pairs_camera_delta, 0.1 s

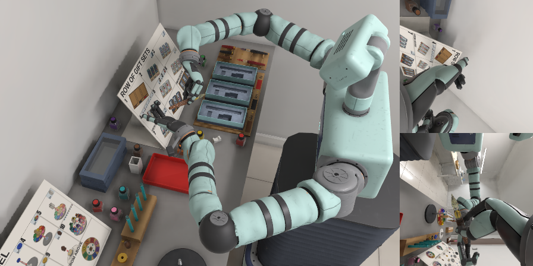R -39 -103 1118, -39 90 19, 56 40 -72, 4, tips 15 28 104, 15 49 106, 5 38 52. L -127 -96 1051, -38 -87 -30, 49 8 -87, 0, tips 53 -81 67, 19 -54 80, 4 -56 85. Base. Camera 1142, 0 -61 -79

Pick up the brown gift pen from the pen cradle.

R: position x=+0 y=+0 z=+0 grip=-4 thumb thumb_x=+2 thumb_y=+15 thumb_z=-5 index index_x=+1 index_y=-15 index_z=-6 middle middle_x=+0 middle_y=+0 middle_z=+0 | L: position x=+2 y=+0 z=+3 thumb thumb_x=+0 thumb_y=+0 thumb_z=+0 index index_x=+0 index_y=+1 index_z=-1 middle middle_x=+0 middle_y=+2 middle_z=-2 | base forward=+0 left=+0 turn_left=+0.0
